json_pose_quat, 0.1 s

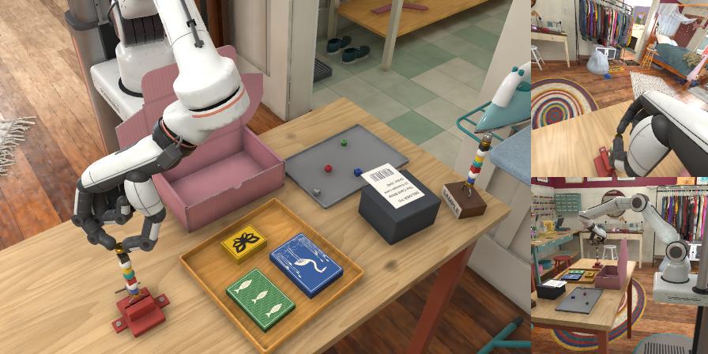R 658 -324 186, 23 -27 -93, -75 -66 0, 2, tips 24 48 155, 26 80 158, 9 63 92, -14 59 83, -30 59 75. Base. Camera 1176 -416 782, -59 42 -68, 58 81 0
{"arm": {"position": [0.658, -0.324, 0.186], "rotation": [0.076, 0.896, -0.405, 0.165], "gripper": 0.002, "thumb": [0.024, 0.048, 0.155], "index": [0.026, 0.080, 0.158], "middle": [0.009, 0.063, 0.092], "ring": [-0.014, 0.059, 0.083], "little": [-0.030, 0.059, 0.075]}, "base": [0.000, 0.000, 0.000]}

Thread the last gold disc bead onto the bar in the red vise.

{"arm": {"position": [0.658, -0.324, 0.178], "gripper": 0.000, "thumb": [0.024, 0.053, 0.153], "index": [0.027, 0.075, 0.155], "little": [-0.030, 0.058, 0.076]}}
